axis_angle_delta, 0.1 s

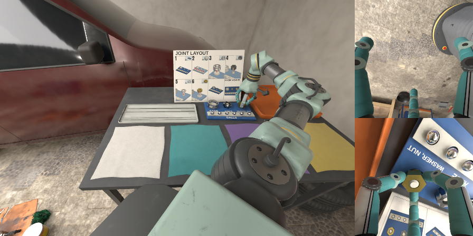R 159 -789 37, 0 0 -100, 78 63 0, 34, tips 0 -24 147, 22 12 146, -21 12 147. L 336 391 171, 0 0 -100, 0 -100 0, 142, tips 0 82 147, 71 -41 147, -71 -41 147. Base. Head -52 42. Camera 74 -67 483, 46 -58 -67, -79 -62 0

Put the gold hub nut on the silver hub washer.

right position: 0.0 0.0 0.0; gripper: 3.6; thumb: 0.0 -0.2 0.0; index: 0.1 0.1 0.0; middle: -0.2 0.1 0.0
left position: 0.0 0.0 0.0; rotation: -0.70 -0.72 0.02 0.1
base: 0.0 0.0 0.0
